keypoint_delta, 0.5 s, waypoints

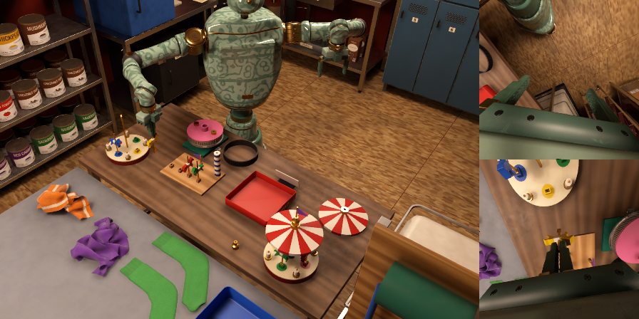R -380 1167 1536, 0 100 0, 56 0 83, 5. L 433 1011 1794, 0 100 0, 98 0 20, 110. Base. Camera 1352, 0 65 76, 100 -1 0

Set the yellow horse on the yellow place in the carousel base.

R410508550505500505498499499 L500500500 B500500500
